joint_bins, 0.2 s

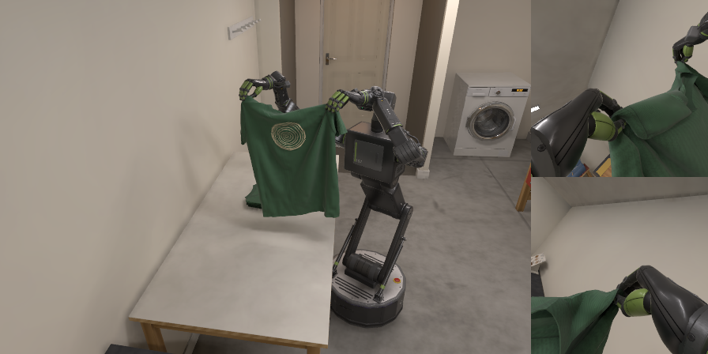R joints 139 57 -87 78 -112 59 -151, 559 -397 713, 77 -7 -63, 63 -7 77, 0, tips 18 50 121, 20 60 127, 4 49 123, -13 49 122, -27 51 109. L joints 116 13 -45 107 42 -94 57, 407 -40 686, 75 -32 -57, -53 23 -82, 0, tips 17 -47 121, 23 -59 127, 5 -55 125, -13 -49 122, -28 -51 109. Torso joints 434. Base. Camera 1664 771 1201, -63 -61 -49, -67 74 -6

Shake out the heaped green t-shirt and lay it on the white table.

128 130 127 120 130 127 120 0 128 128 128 128 128 128 128 128 128 128 128 128 128 128 128 144 124 111 125 137 136 147 0 128 128 128 128 128 128 128 128 128 128 128 128 128 128 128 127 128 128 128
